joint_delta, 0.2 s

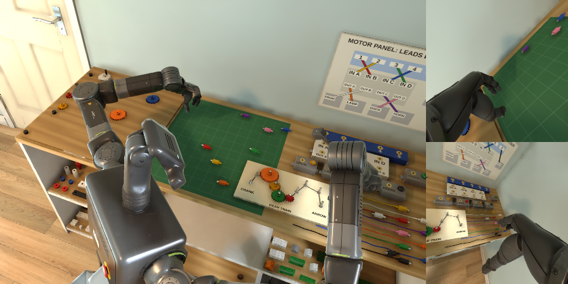R joints 122 41 -73 88 -101 97 -136, 565 -215 324, 0 0 -100, 100 0 0, 96, tips 15 -12 123, 21 106 124, 4 106 125, -13 107 122, -28 104 102. L joints 116 90 -97 110 66 -73 49, 465 505 105, 0 0 -100, -89 -46 0, 37, tips 15 -21 125, 24 -72 126, 6 -72 125, -10 -40 66, -21 -39 59. Torso joints 181. Base. Camera -47 -501 1058, 37 59 -72, 87 -49 4

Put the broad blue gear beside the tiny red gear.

L489543517461483487502499t500500500i500500500m500501500r500500500l500500500 B500500500
